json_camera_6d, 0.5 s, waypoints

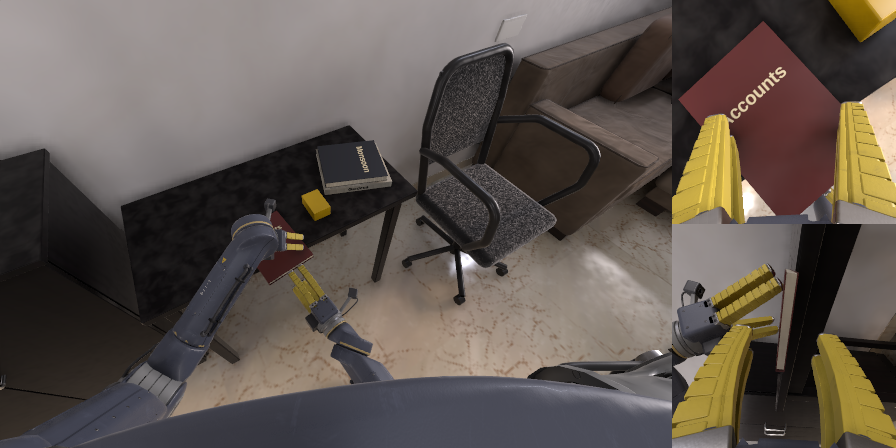R -107 152 795, -61 -63 47, 0 60 80, 71. L -177 56 847, -1 11 99, 100 -2 1, 110. Camera 736, 0 -60 -80
{"right": {"position": [-0.107, 0.152, 0.795], "rotation": [0.791, -0.490, 0.367, -0.001, 0.598, 0.801], "gripper": 0.071}, "left": {"position": [-0.177, 0.056, 0.847], "rotation": [-0.019, -0.994, 0.107, 1.000, -0.017, 0.011], "gripper": 0.110}}

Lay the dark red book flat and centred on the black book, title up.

{"right": {"position": [-0.108, 0.150, 0.797], "rotation": [0.791, -0.489, 0.367, -0.001, 0.598, 0.801], "gripper": 0.071}, "left": {"position": [-0.181, 0.030, 0.812], "rotation": [-0.019, -0.994, 0.111, 1.000, -0.017, 0.012], "gripper": 0.110}}
